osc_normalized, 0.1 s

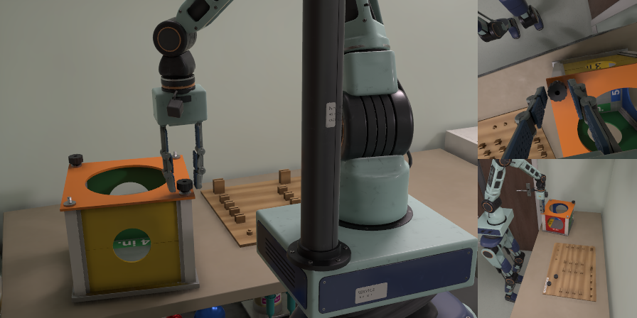R 346 224 243, 0 -1 -100, 6 100 -1, 40. Base. Camera -800 486 696, 90 -29 -33, -32 -95 -2

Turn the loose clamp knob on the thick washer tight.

[0.000, 0.000, 0.000, -0.001, -0.001, 0.355, 0.42, 0.000, 0.000, 0.000]
